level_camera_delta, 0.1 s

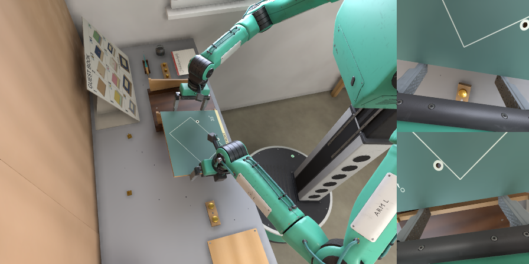R -3 908 674, -20 96 -19, -94 -24 -24, 110. L 72 910 381, -27 96 8, 94 24 24, 110. Base. Camera 1019, 3 85 53, 100 -4 0

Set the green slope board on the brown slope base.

R492496533496499500500 L485493554504500501500 B500500500
